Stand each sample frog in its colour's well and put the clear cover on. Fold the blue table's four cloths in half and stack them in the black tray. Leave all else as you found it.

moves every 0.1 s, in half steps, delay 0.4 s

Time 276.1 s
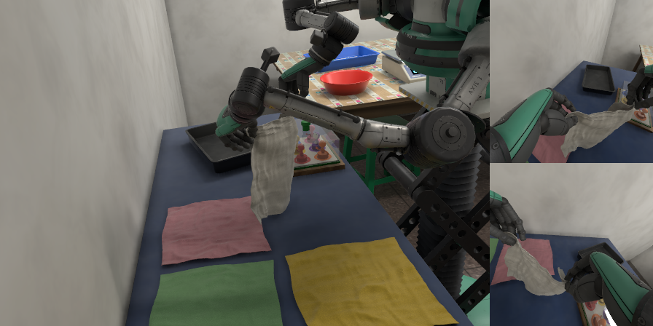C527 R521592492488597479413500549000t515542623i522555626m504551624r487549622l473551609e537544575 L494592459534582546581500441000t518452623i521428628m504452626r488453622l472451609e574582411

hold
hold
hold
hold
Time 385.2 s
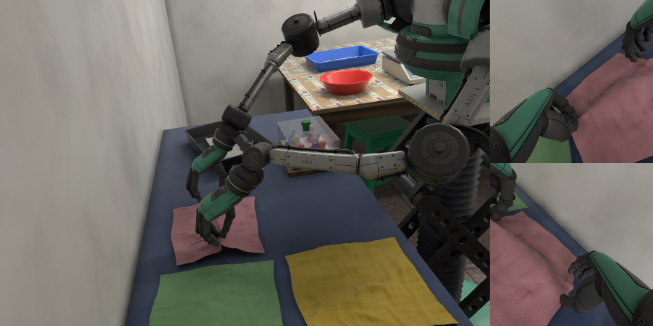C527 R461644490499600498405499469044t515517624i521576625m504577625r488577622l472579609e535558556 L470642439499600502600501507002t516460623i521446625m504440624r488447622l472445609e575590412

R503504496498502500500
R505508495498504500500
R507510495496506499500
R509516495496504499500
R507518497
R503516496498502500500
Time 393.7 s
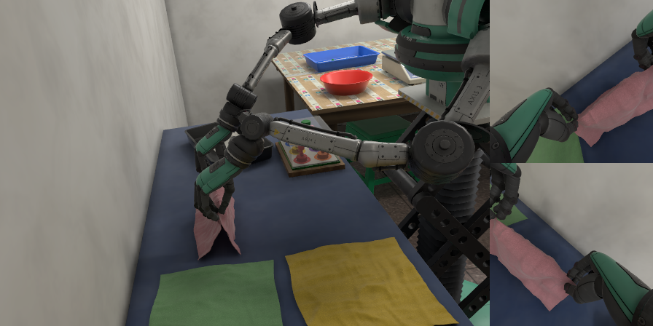C527 R466629490501600496404500473000t516540624i521554625m504554625r488549622l472550609e534550564 L472625440499600502600501507001t515460623i521447625m504441624r488448622l472446609e575588408

R511448506 L511460506
R509454508 L510464504
R509462506 L507470505
R508472503 L506478503
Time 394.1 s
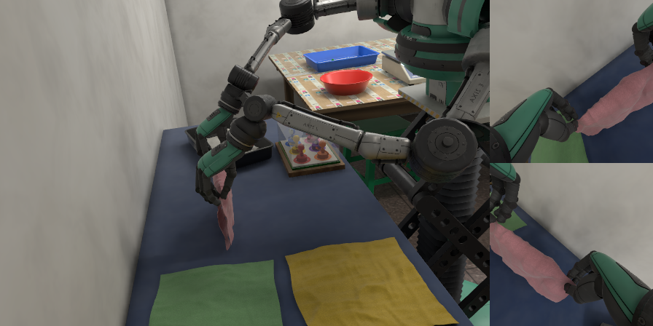C527 R469618491501600496404500473000t515540624i521554625m504554625r488548622l472550609e535544569 L474616441498600502600501507001t515460623i521447625m504441624r488448622l472446609e575586407

R506482501 L504484503
R502490500
hold
hold
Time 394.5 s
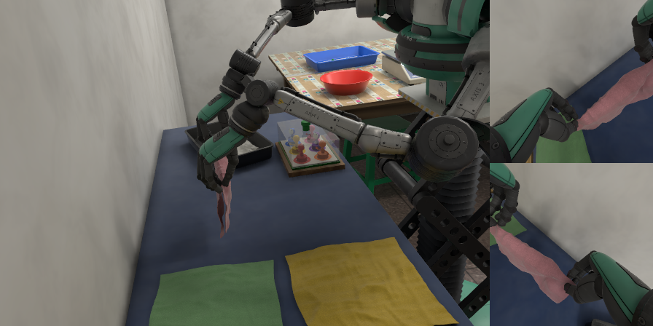C527 R471610492501600495404500473000t515540624i521554625m504554625r488548622l472550609e535540574 L476610442498600502600501506001t515460623i521447625m504441624r488448622l472446609e574585406

hold
hold
hold
hold
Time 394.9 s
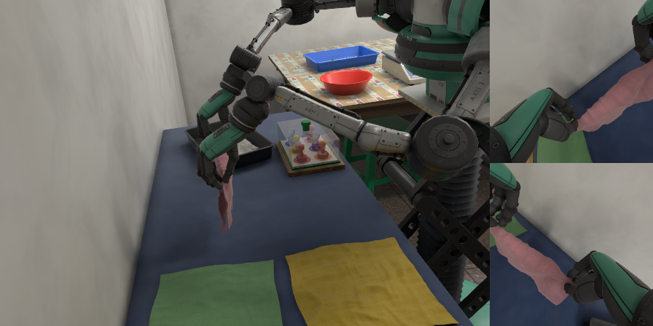C527 R471608492501600495404500473000t515540624i521554625m504554625r488548622l472550609e536539574 L476608442499600502600501506001t515460623i521447625m504441624r488448622l472446609e574584406

hold
hold
hold
hold
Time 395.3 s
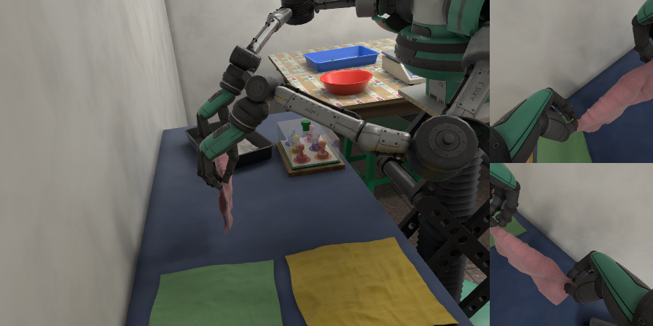C527 R471608492501600495404500473000t515540624i521554625m504554625r488548622l472550609e536539574 L476608442499600502600501506001t515460623i521447625m504441624r488448622l472446609e574584406

hold
hold
hold
hold
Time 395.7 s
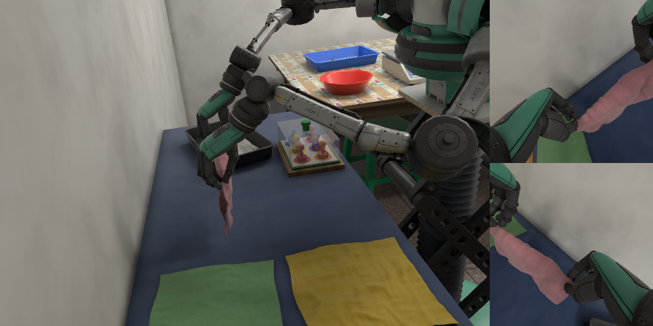C527 R471608492501600495404500473000t515540624i521554625m504554625r488548622l472550609e536539574 L476608442499600502600501506001t515460623i521447625m504441624r488448622l472446609e574584406

hold
hold
hold
R501498504 L504498503
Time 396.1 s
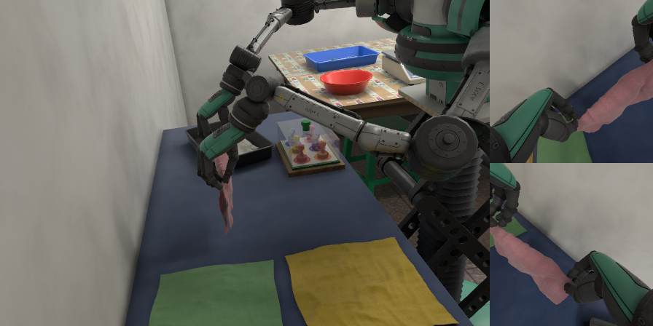C527 R471608492501600495404500473000t515540624i521554625m504554625r488548622l472550609e536539574 L476608442499600502600501506001t515460623i521447625m504441624r488448622l472446609e574584406

R503498509500498500500 L505498507500498500500
R504496515 L507496515
R505496517500496500500 L510494522500496500500
R506496523500494500500 L516494527498496500500
R507496530500494500500 L517494533500494500500
R510494536500494500500 L520492540500494500500
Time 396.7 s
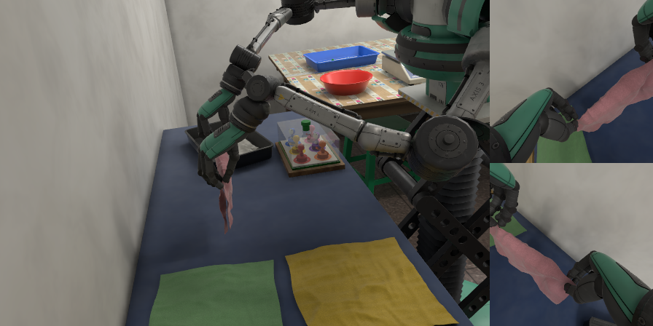C527 R471608493501600495404500473000t515540624i521554625m504554625r488548622l472550609e536539575 L477608443499600502600501507001t515460623i521447625m504441624r488448622l472446609e574584406

R511492541500494500500e516488537 L522492546500492500500
R512492547500492500500 L526490549500492500500
R512494549500492500500 L528490551500492498500e491504519
R512492549500492500500 L527490553500492498500
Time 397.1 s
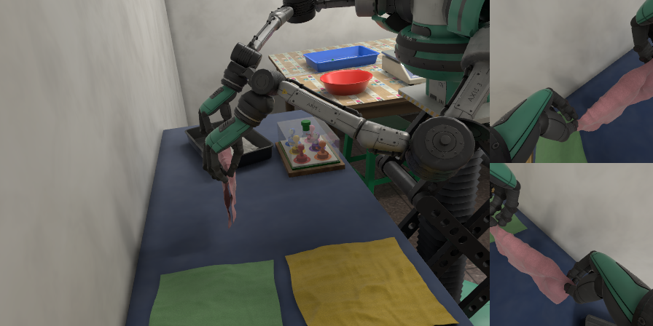C527 R472607498501600495405500470000t515540624i521554625m504554625r488548622l472550609e538538580 L479607448498600502600502510001t515460623i521447625m504441624r488448622l472446609e574585407

R512492549500490500500 L527488555498492500500
R514492549500490500500 L527490555500492500500
R514494551500492498500 L527488553500492500500
R512492549500492498500 L527490553500492498500
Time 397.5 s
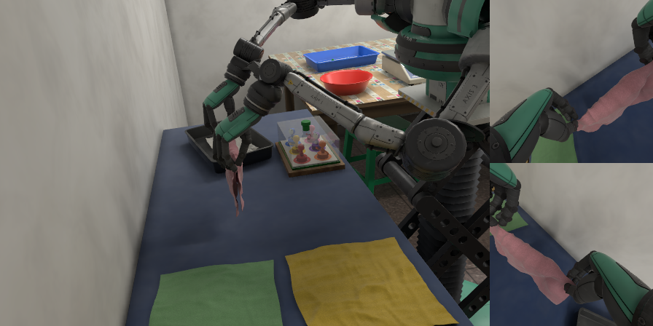C527 R475606506501600495406500465000t515540624i521554625m504554625r488548622l472550609e542537588 L484606457498600502599501515001t515460623i521447625m504441624r488448622l472446609e572587411

R512492549500490500500 L525488553500492500500
R512492549502490500500 L525490555500492500500
R512492549502492500500 L527490555500492500500
R512492549500492500500e529494529 L527488555500492500500
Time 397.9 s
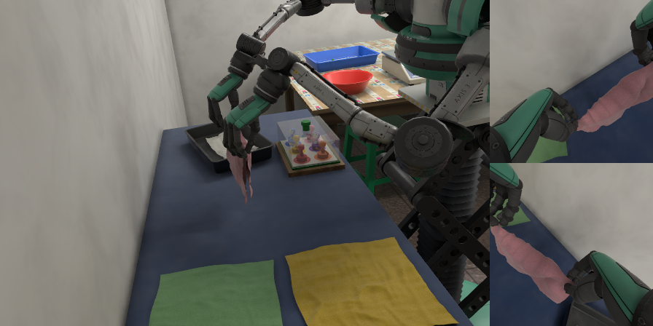C527 R477605516502600495409500459000t515540624i521554625m504554625r488548622l472550609e547536597 L489604468498600502598501521001t515460623i521447625m504441624r488448622l472446609e570588417

R512492549500492500500 L527488553500490500500e481488529
R512494547500492498500 L526490551500492498500e474480520
R511494542500492498500 L524492547498492498500e473476516
R510494536500492500500 L521492540500494498500e475476514
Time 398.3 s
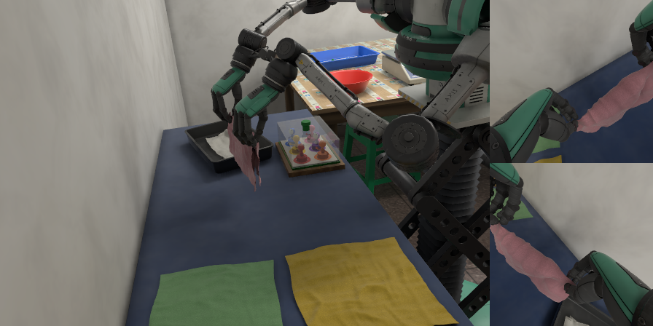C527 R480603526502600496411500454000t515540624i521554625m504554625r488548622l472550609e554536604 L495602479498600502596502526001t515460623i521447625m504441624r488448622l472446609e568589424

R509494532500494500500 L516492535500494500500e478474510
R507496528500496500500 L513496529500496500500e480480509
R506496521500496500500 L512496522500496500500e484484509
R504498513 L509496516e489488506
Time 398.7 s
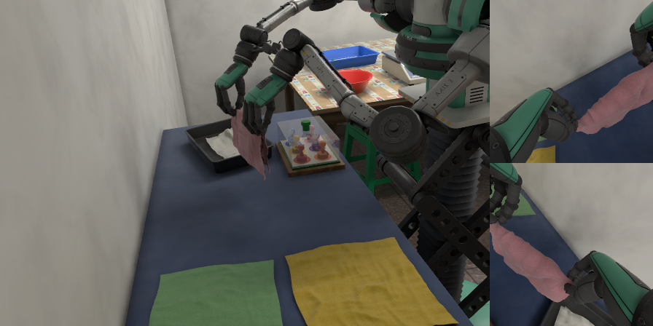C527 R482602535503600496414500449000t515540624i521554625m504554625r488548622l472550609e560536609 L500600489498600501595501532001t515460623i521447625m504441624r488448622l472446609e564586429

R503498509 L506496511e491486503
R501498504 Le494492499
hold
hold
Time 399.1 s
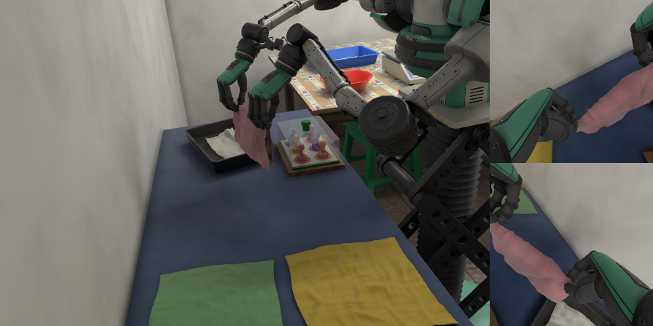C527 R484601541503600496416500446000t515540624i521554625m504554625r488548622l472550609e564536613 L503599495498600501594502535001t515460623i521447625m504441624r488448622l472446609e560582431

hold
hold
hold
hold
